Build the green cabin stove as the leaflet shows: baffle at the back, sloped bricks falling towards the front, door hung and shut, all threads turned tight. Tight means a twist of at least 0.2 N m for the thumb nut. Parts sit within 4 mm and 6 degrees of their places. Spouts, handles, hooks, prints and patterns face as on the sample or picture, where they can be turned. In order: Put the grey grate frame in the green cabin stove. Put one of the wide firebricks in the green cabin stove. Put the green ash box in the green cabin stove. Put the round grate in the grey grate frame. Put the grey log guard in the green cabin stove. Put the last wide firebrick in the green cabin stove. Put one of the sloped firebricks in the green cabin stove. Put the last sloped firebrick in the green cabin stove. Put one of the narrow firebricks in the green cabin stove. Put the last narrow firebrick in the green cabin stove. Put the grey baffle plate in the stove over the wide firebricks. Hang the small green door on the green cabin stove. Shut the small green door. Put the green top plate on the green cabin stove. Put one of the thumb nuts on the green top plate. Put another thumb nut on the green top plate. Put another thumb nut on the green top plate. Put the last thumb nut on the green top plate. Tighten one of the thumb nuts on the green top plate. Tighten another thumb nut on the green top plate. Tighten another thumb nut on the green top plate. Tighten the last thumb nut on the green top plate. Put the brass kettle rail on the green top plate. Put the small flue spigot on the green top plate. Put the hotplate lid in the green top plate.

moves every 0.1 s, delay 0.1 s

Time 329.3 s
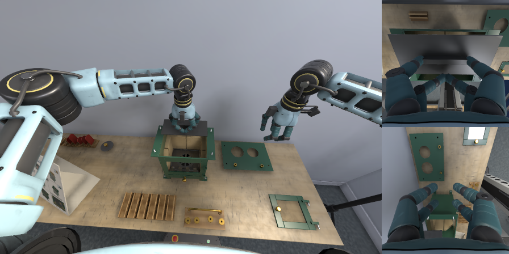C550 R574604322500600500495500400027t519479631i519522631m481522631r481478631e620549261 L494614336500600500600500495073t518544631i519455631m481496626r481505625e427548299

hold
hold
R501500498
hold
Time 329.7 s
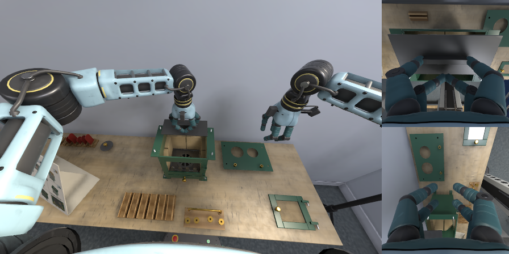C550 R574603322500600500495500400027t519479631i519522631m481522631r481478631e622549261 L495614336500600500600500495073t518544631i519455631m481496626r481505625e429548299

hold
hold
hold
L496512499
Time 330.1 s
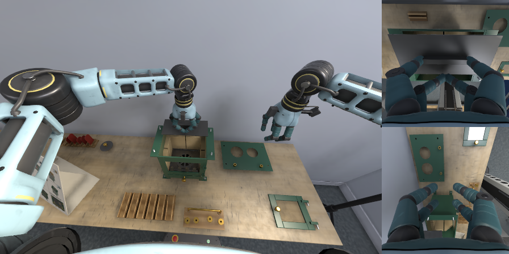C550 R574604322500600500495500400027t519479631i519522631m481522631r481478631e621550261 L495614336500600500600500495073t518544631i519455631m481496626r481505625e428548299

L496524499
L496523499
hold
L498502498
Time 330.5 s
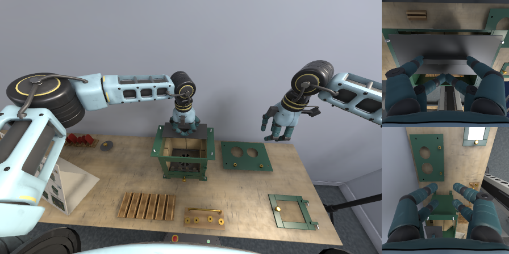C550 R575604322500600500495500400027t519479631i519522631m481522631r481478631e621550261 L495620336500600500600500495073t518544631i519455631m481496626r481505625e429551300

L499498498
hold
hold
hold
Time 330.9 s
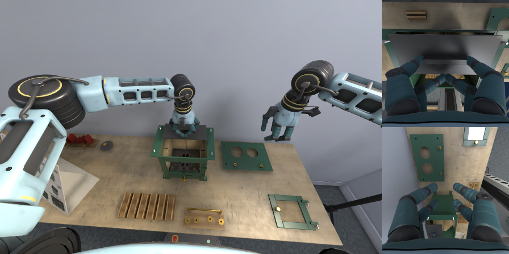C550 R575604322500600500495500400027t519479631i519522631m481522631r481478631e621550261 L495621336500600500600500495073t518544631i519455631m481496626r481505625e429551300

L500503499
L500508498
L499511498500500500500
L499512499
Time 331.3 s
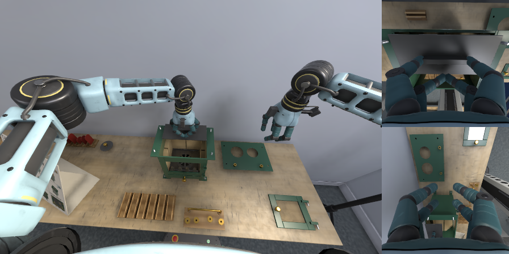C550 R575604322500600500495500400027t519479631i519522631m481522631r481478631e621550261 L495623336500600500600500495073t518544631i519455631m481496626r481505625e429552300

L498512499
L499512499
L499518498
L499525498
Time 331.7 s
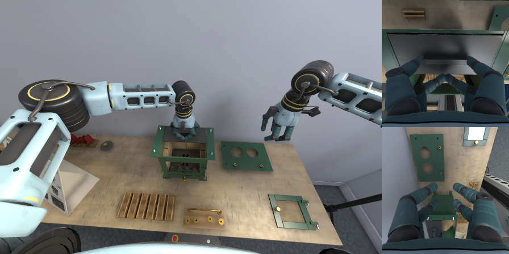C550 R575604322500600500495500400027t519479631i519522631m481522631r481478631e621550261 L495627337500600499600500496073t518544631i519455631m481496626r481505625e430555300

L499528498
L499526499
L499520498
L499513499
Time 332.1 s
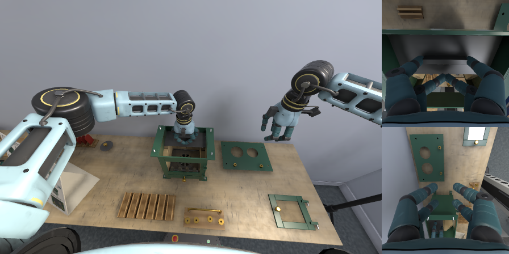C550 R575604322500600500495500400027t519479631i519522631m481522631r481478631e621550261 L495638336500600499600500495073t518544631i519455631m481496626r481505625e431559300

hold
hold
L499500498
hold
